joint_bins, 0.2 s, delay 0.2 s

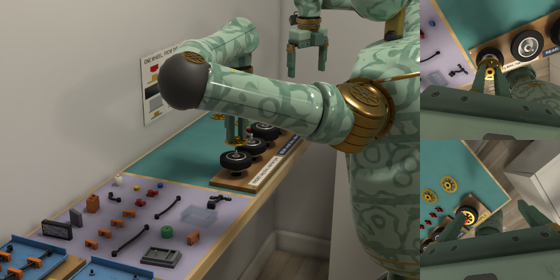R joints 138 61 -108 109 -111 118 -155, 482 -313 131, 0 0 -100, -32 -95 0, 110. L joints 132 52 -97 132 147 -110 89, 392 193 107, 0 0 -100, -42 -91 0, 19. Torso joints 195. Camera -271 1196 558, 55 -75 -36, -81 -59 -1

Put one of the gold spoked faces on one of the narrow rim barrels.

128 128 128 128 128 128 128 255 122 129 127 130 120 131 128 22 128
